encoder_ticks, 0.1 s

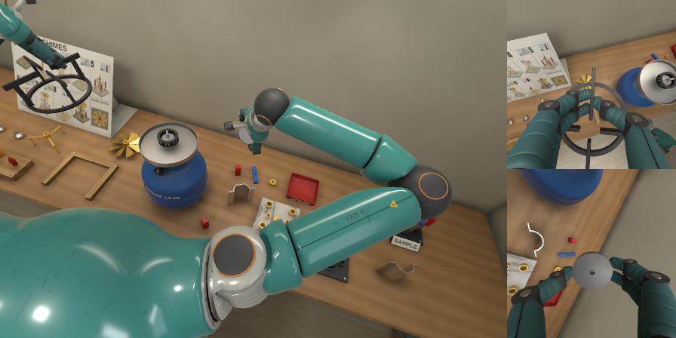R joints 115 96 -67 134 87 -71 48, 484 -218 991, 51 16 -85, 78 33 53, 50, tips 0 -34 145, 12 33 146, -12 33 146. L joints 114 91 -43 109 -73 94 -67, 492 257 1129, 41 -23 -89, -49 -87 -1, 0, tips 0 8 145, 12 -7 146, -12 -7 146. Torso joints 381. Camera -40 -218 1502, 62 -4 -79, 9 -99 11
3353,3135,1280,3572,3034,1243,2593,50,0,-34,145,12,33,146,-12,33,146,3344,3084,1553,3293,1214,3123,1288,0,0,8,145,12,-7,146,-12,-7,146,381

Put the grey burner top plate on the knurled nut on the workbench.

3288,3182,1256,3589,2958,1301,2655,36,0,-21,142,12,23,144,-12,24,145,3347,3082,1553,3291,1215,3128,1288,0,0,-23,125,12,21,130,-12,27,122,381
